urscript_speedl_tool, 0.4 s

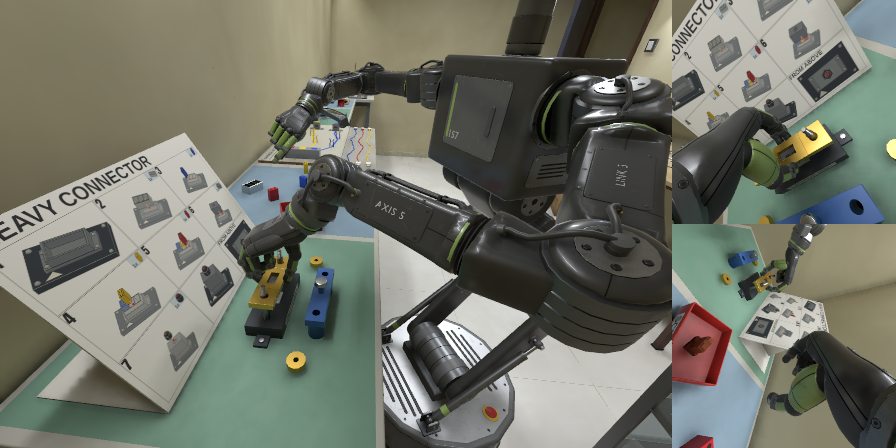R -146 252 777, -57 81 -11, -4 -17 -98, 33, tips 15 13 124, 15 80 126, 6 43 74, -10 40 66, -22 39 60. L -105 352 416, -4 100 -2, 99 4 -12, 34, tips 16 -22 124, 23 -71 125, 8 -71 125, -10 -43 56, -22 -42 51. Base. Camera 427, 1 51 86, 100 -2 0

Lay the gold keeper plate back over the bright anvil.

speedl(in_tool([0.000, 0.000, 0.000, 0.00, 0.00, 0.00]), a=5) # right
rq_move(166) # right
set_thumb([0.000, 0.000, 0.000]) # right
set_index([0.000, 0.000, 0.000]) # right
set_middle([0.000, 0.000, 0.000]) # right
set_ring([0.000, 0.000, 0.000]) # right
set_little([0.000, 0.000, 0.000]) # right
speedl(in_tool([0.001, 0.001, 0.045, 0.00, 0.00, 0.00]), a=5) # left
rq_move(205) # left
set_thumb([0.000, 0.000, 0.000]) # left
set_index([0.000, 0.000, 0.000]) # left
set_middle([0.000, 0.000, 0.000]) # left
set_ring([0.000, 0.000, 0.000]) # left
set_little([0.000, 0.000, 0.000]) # left
set_base([0.000, 0.000, 0.000])
